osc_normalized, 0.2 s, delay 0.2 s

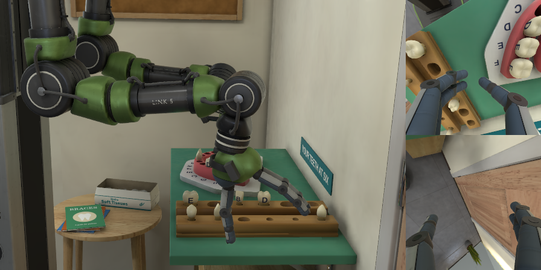R 489 -264 169, 50 -5 -87, 86 -9 50, 126, tips 0 -75 146, 12 74 147, -12 74 147. L 388 239 113, -1 -3 -100, 35 94 -3, 19, tips 0 18 144, 12 -18 146, -12 -18 146. Base. Camera 473 -1195 581, -10 96 -27, 99 11 2

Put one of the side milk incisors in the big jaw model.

[0.000, -0.002, -0.001, 0.000, 0.000, 0.000, -1.00, 0.000, 0.000, 0.000, 0.000, 0.000, 0.000, 0.000, 0.000, 0.000, 0.055, -0.141, -0.040, -0.009, 0.002, 0.047, 0.63, 0.000, 0.000, 0.000, 0.000, 0.000, 0.000, 0.000, 0.000, 0.000, 0.000, 0.000, 0.000]
